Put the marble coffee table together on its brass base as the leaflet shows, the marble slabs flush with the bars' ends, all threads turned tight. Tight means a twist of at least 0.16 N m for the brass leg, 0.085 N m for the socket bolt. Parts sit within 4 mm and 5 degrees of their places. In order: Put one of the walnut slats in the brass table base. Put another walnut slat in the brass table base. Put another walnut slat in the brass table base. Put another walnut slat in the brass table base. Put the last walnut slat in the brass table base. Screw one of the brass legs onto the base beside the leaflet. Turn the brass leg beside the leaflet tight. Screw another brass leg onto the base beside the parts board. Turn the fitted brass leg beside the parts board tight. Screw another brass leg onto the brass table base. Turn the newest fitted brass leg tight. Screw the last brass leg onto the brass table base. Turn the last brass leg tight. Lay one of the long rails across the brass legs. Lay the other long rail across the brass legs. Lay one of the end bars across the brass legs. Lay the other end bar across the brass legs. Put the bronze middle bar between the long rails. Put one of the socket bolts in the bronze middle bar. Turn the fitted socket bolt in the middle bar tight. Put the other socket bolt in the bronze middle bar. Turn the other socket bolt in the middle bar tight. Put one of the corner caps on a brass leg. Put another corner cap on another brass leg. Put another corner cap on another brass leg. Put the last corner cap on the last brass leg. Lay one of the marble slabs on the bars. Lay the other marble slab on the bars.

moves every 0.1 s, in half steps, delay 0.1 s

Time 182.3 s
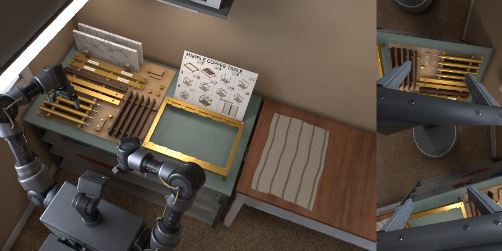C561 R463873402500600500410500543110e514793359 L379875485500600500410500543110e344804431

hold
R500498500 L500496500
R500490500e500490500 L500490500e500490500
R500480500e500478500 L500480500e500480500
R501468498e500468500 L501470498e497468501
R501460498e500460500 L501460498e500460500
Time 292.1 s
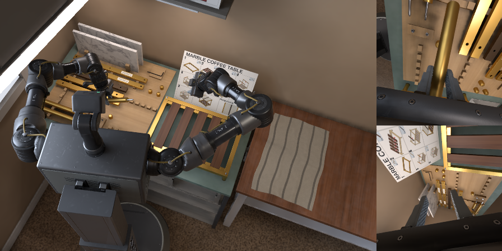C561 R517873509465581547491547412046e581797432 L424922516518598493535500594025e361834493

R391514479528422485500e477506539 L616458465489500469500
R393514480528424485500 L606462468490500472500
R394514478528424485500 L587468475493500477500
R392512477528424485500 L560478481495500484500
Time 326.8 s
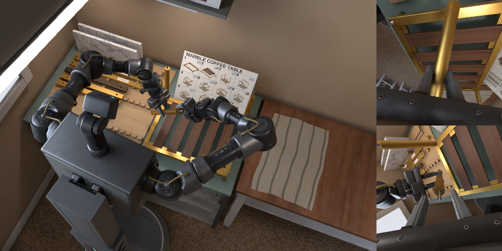C561 R512879479452577542560564453046e582797407 L493913495533591473564500576025e412836508

hold
hold
hold
R489514509
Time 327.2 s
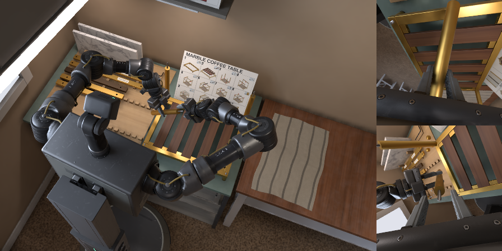C561 R512879479452577542560564453046e582797407 L493913495532591473564500576025e412836508

R480530517
R470546524
R466550527497500501500
R470546524
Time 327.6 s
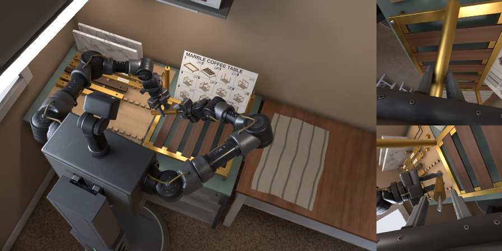C561 R507887483451577542560564452046e579803414 L494913495532591473564500576025e412836508

R478532516
R489516507
hold
hold
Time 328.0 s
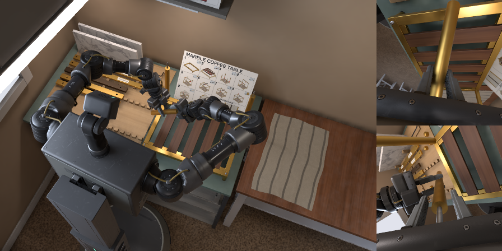C561 R504891486451577541560564452046e577807418 L493913495532591473564500576025e412836508

R499500497500500500460
R498500499500500500460
R498500499500500500460
R500498500500500500460
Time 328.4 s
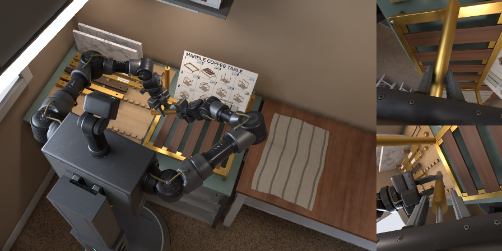C561 R504892486451577541560564452037e577807418 L493913495532591473564500576025e412836508

R500498500500500500470
hold
R500500500
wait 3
L501500498500500500520
hold
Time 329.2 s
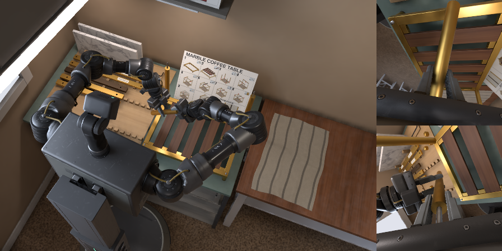C561 R504892486451577541560564452025e577807418 L493913495532591473564500577025e412836508

hold
R498498499
hold
hold
L497494501
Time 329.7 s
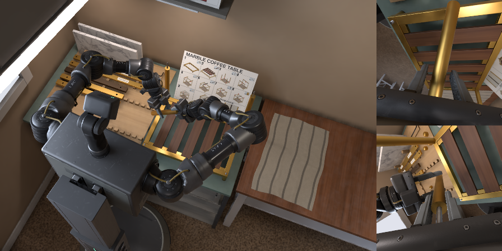C561 R504892486452577541560564452025e577807418 L494914495532591473564500577045e412836508

L489476507
R501500498502498501500 L477458514502500501490
R500512492504490499500 L444464518505498506500
R497522484508478496500e503510499 L411484518507496513500
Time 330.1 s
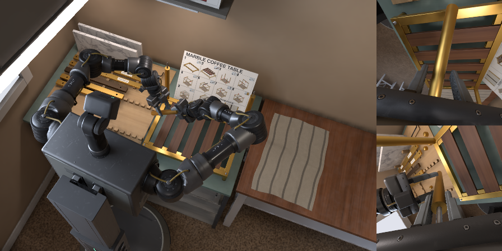C561 R505892486451577541560564452025e577807418 L492909496532591473564500576043e409833510

R485514481511460491500e493498508 L392508519508494515500
R470492482517444486500e484480518 L386522515509492518500
R463482484519436485500e475470526 L383530512509492518500
R462480482521434486500e473470527 L385530513509492518500
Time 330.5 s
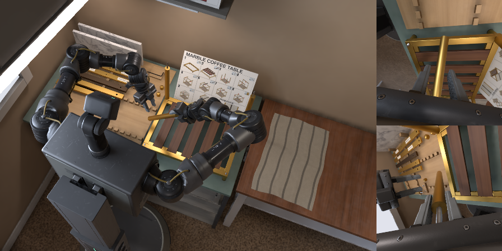C561 R501894482445578531576562480025e574804422 L469910500523595481560501580035e392831513

R464480481521432486500e476484524 L385532513509492518500
R466480481521432486500e473482525 L385530513511492520500
R465480483521432486500e466472529 L385528513511494520500e441480501
R466480481521432486500 L385528514509494518500e444478499
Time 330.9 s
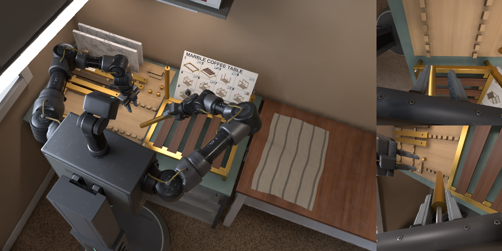C561 R494890479443580517582554521025e570801426 L448916503514598488556503583035e381831513

R466480481521432486500 L383528514509492518500e439486496
R465480483521434486500 L383528514509492518500
R467482484521434486500 L385528513511492518500e444496491
R469484484519432485500 L385528513511494518500e452486492
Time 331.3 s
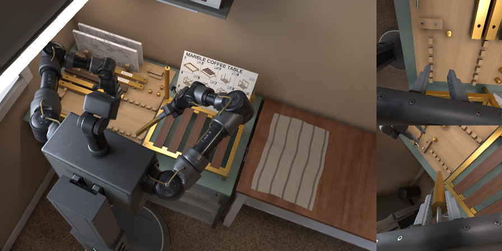C561 R488887475447585502566539564025e560793433 L425921506502600495551503586035e368829513

R471484485519432487500 L385528513511492520500e453492490
R471482485519432487500e438462525 L385528513509492519500e446502485
R471482485519432487500e443470522 L383528512509492518500e444510485
R471484487519432487500 L385526513511494518500e445508481
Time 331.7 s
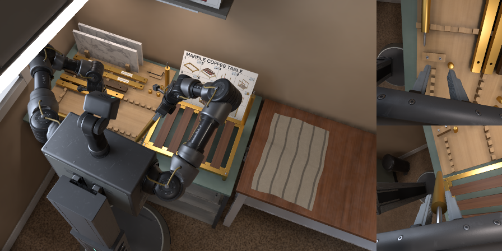C561 R482884472459591491531523592025e547784439 L402927509489599502546504589035e358828510

R472484489519432487500 L383526512511492518500e446508479
R472484489519432487500 L383528514511492518500
R472486489519434487500 L385528514511492518500
R474486490519434485500 L385526513511494518500
